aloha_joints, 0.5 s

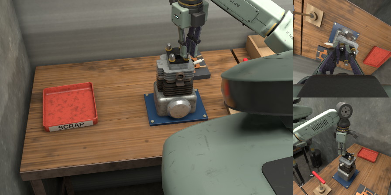R joints 55 113 -63 89 -65 115 30, 685 -43 250, 0 0 -100, -27 96 0, 14. Torso joints 604. Base. Camera -134 288 846, 73 -18 -66, -26 -97 -2
[0.955, 1.974, -1.100, 1.553, -1.134, 2.015, 0.522, 0.11, 0.604, 0.000, 0.000, 0.000]

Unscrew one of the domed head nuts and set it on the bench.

[0.949, 1.968, -1.097, 1.547, -1.142, 2.012, -0.622, 0.07, 0.605, 0.000, 0.000, 0.000]
